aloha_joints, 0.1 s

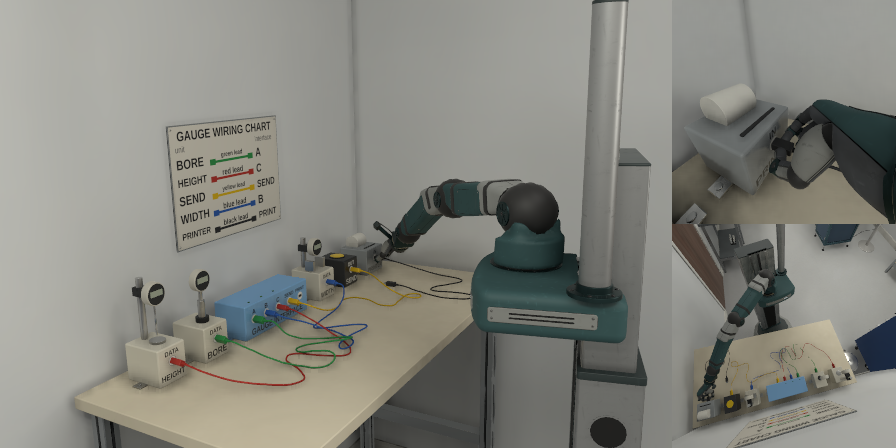R joints 57 89 33 2 52, 554 -696 42, 65 -13 -74, -11 -99 8, 5, tips 18 33 107, 18 59 109, 6 45 62. Torso joints 699. Base. Camera 10 1314 626, 32 -92 -22, -95 -32 -3
[0.995, 1.550, 0.570, 0.028, 0.911, 0.05, 0.018, 0.033, 0.107, 0.018, 0.059, 0.109, 0.006, 0.045, 0.062, 0.699, 0.000, 0.000, 0.000]

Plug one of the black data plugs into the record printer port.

[0.994, 1.541, 0.588, 0.021, 0.909, 0.00, 0.021, 0.055, 0.093, 0.023, 0.037, 0.093, 0.006, 0.045, 0.062, 0.699, 0.000, 0.000, 0.000]
